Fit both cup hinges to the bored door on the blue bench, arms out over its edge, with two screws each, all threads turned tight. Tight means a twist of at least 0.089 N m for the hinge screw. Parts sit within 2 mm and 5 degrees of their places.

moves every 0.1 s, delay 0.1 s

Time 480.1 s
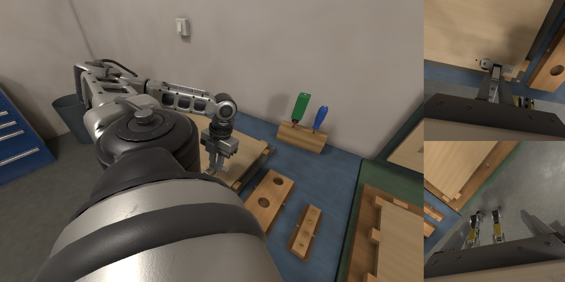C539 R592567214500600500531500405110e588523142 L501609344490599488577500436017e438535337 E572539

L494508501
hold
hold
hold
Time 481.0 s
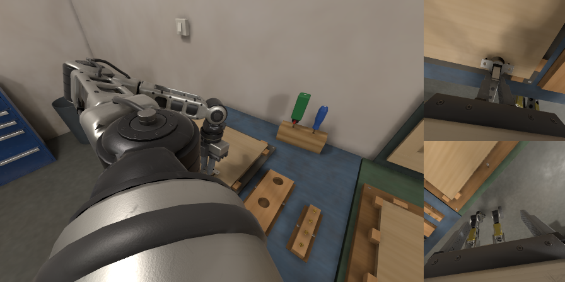C539 R592567214500600500531500405110e588523142 L496613345489599487577500436017e437534336 E572539

L501504502500500499500
L502503502501500499500
L501504502503500498500e498503497
L501504501505500496500e492503493
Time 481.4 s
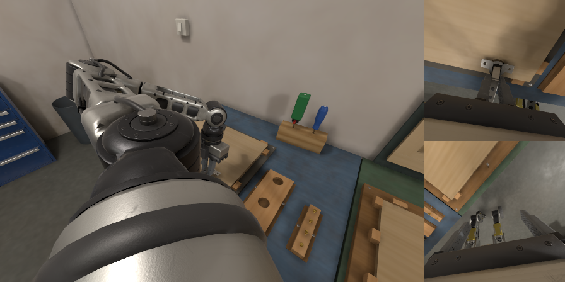C539 R592567214500600500531500405110e588523142 L497615346490599488577500436017e438534336 E572539

L500504500506500494500
L500504500506500494500
L500505500506500495500
L500505499505500496500
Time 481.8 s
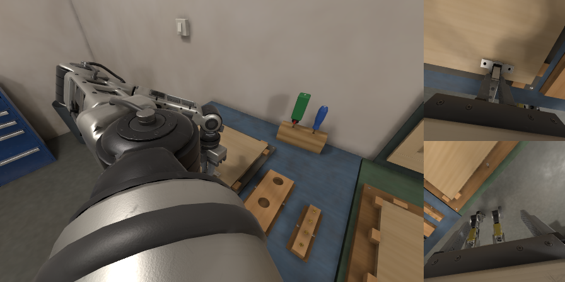C539 R592567214500600500531500405110e588523143 L497617346497600496577500436017e434535333 E572539

hold
hold
hold
L500500500500500500500
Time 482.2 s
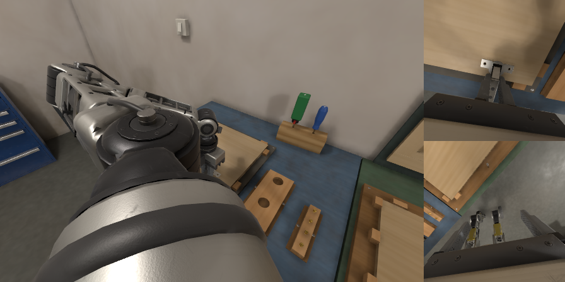C539 R592567214500600500531500405110e588523143 L497618346500600501577500436017e432534331 E572539

hold
hold
hold
L500500500500500500517
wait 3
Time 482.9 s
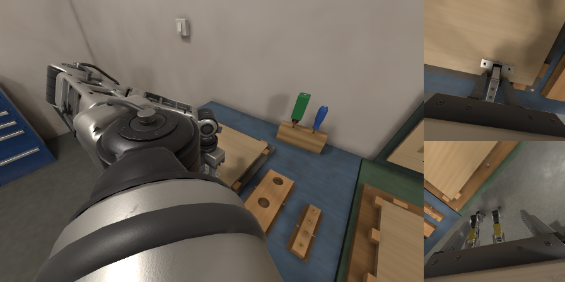C539 R592567214500600500531500405110e588523142 L497618345500600501577500436034e432534331 E572539

L500498500
L500491500
L503484498
L513481494
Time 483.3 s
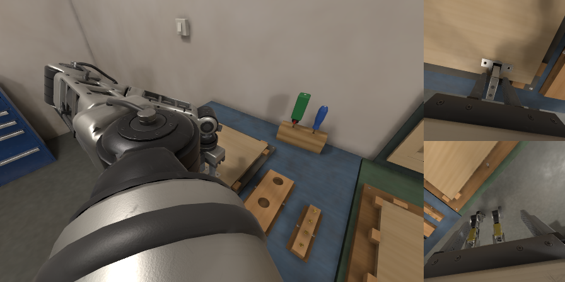C539 R592567214500600500531500405110e588523142 L497616345500600501577500436034e432534330 E572539

L526483489
L540491484
L548497481499500500497
L552500480
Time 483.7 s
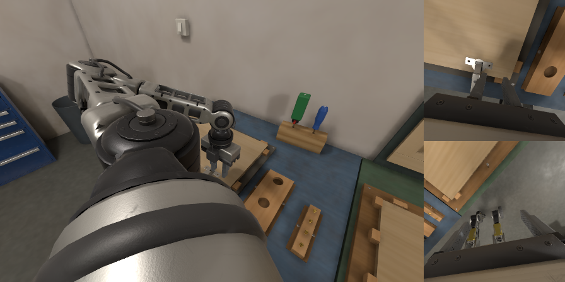C539 R592567214500600500531500405110e588523142 L510610340500600501577500436033e438534336 E572539

L552500479
L551500479
L551500480
L551500479
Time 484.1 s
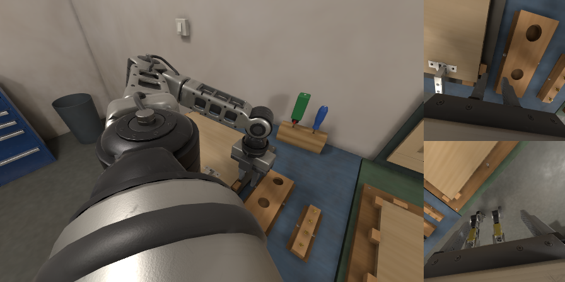C539 R592567214500600500531500405110e588523142 L531610332500600500577500436031e462535350 E572539

L551500479500500500497e564497509
L551500479e563496503
L552500480e560495498
L551500479
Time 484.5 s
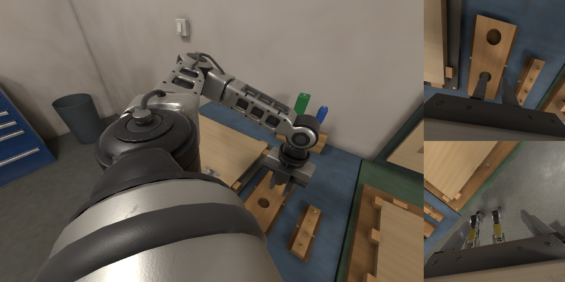C539 R592568214500600500531500405110e588523142 L553610323500600500577501436028e489534354 E572539

L550500480
L547502481
L539505484
L522512491
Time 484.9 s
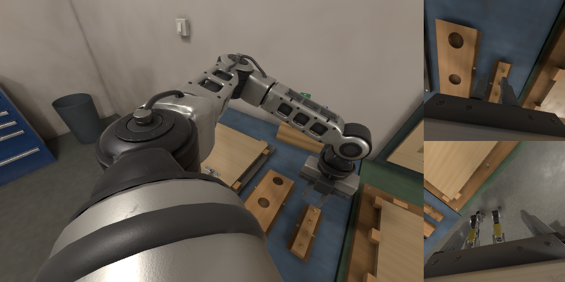C539 R592567214500600500531500405110e588523142 L574611315500600500577500436028e512534350 E572539

L507515497
L500509501
hold
hold
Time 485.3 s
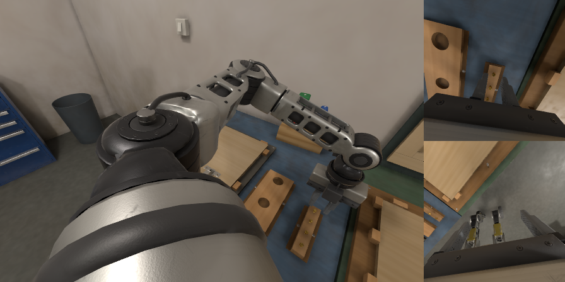C539 R592567214500600500531500405110e588523142 L578615313500600500577500436028e519537347 E572539

hold
L500500500
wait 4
L500505500
L500510500500501500500
L500512501
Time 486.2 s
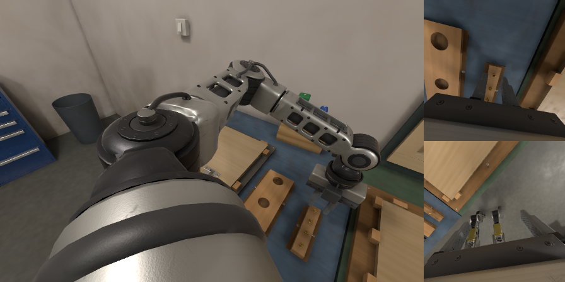C539 R592567214500600500531500405110e588523142 L578616313500600500577500436028e518537347 E572539

L500511501
L500508500
L500505500
hold
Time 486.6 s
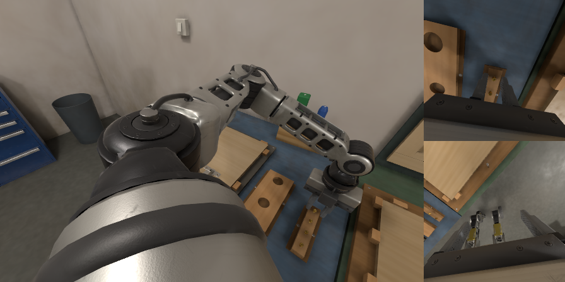C539 R592567214500600500531500405110e588523142 L578620314500600500577500436028e519539347 E572539

hold
L500500499500500500472
hold
hold
